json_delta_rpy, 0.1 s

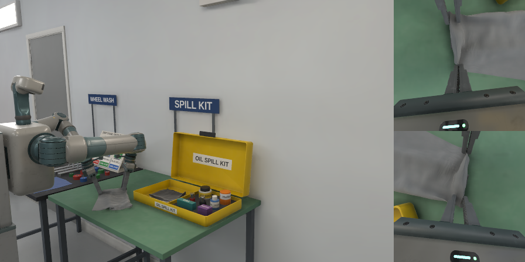R 625 80 34, -23 11 -97, 42 91 0, 20. L 495 141 33, 28 -13 -95, -42 -91 0, 3. Base. Camera -503 -1559 697, 73 66 -16, 67 -74 -1

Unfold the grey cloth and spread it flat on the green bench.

{"right": {"position": {"x": 0.5, "y": -2.1, "z": 5.0}, "rotation": {"roll": -0.2, "pitch": -0.4, "yaw": 0.0}}, "left": {"grip": 0.04}}
